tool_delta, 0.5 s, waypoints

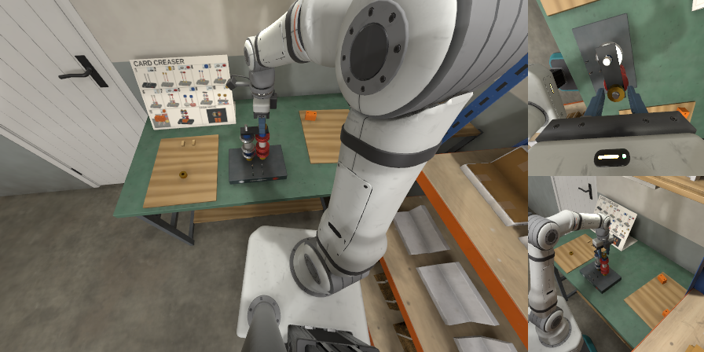R -5 430 477, 1 100 -1, 3 1 100, 42. Base. Camera 646, 0 85 53, 100 0 0

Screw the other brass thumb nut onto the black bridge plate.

R500499500500500414500 B500500500
